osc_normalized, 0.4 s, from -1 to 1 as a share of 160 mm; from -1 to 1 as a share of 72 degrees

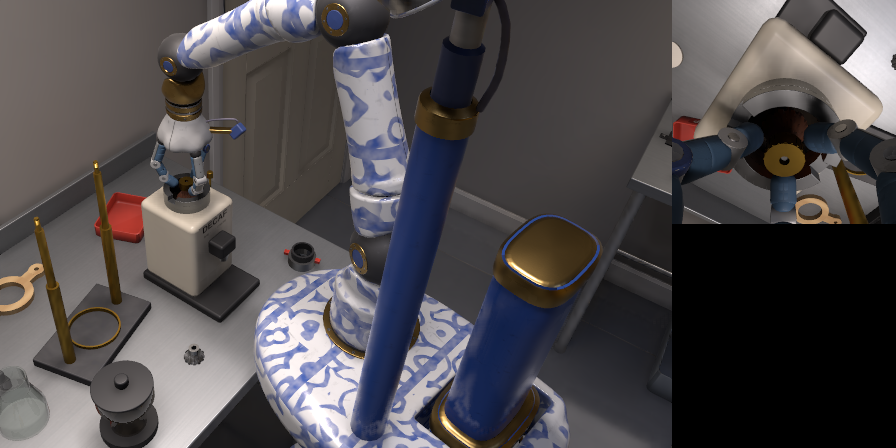R 476 41 253, 1 -1 -100, -29 96 -1, 31, tips 0 -24 146, 20 12 146, -21 12 146. Base. Camera -325 655 1073, 44 -60 -67, -74 -67 11

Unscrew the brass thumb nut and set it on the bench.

[0.000, 0.000, 0.001, 0.006, 0.000, -0.641, 0.55, 0.000, 0.000, 0.000, 0.000, 0.000, 0.000, 0.000, 0.000, 0.000, 0.000, 0.000, 0.000]
